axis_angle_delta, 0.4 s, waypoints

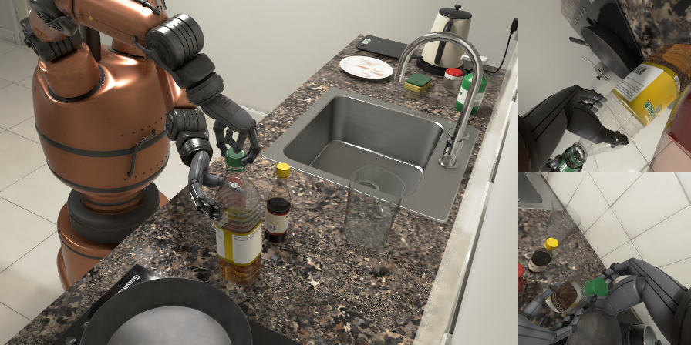R 660 -364 282, 1 -1 -100, 99 14 1, 29, tips 15 19 104, 20 61 106, 5 61 105, -8 36 46. L 651 -362 168, 98 -5 -17, 6 99 10, 66, tips 12 0 105, 17 -79 106, 3 -79 105, -11 -76 102. Camera 1020 -1023 780, -35 74 -58, 88 47 7

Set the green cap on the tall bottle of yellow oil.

right position: 0.4 0.0 0.0; rotation: 0.01 0.04 1.00 2.5; gripper: 1.4; thumb: 0.1 1.8 -0.5; index: -0.2 -1.0 -0.2; middle: 0.0 -0.9 -0.3; ring: 0.0 0.0 0.0
left position: 0.0 0.1 -0.1; rotation: 0.47 0.82 0.32 0.2; gripper: 5.1; thumb: 0.1 -2.7 -0.1; index: -0.1 1.5 0.0; middle: 0.0 0.7 0.0; ring: 0.0 0.5 0.1
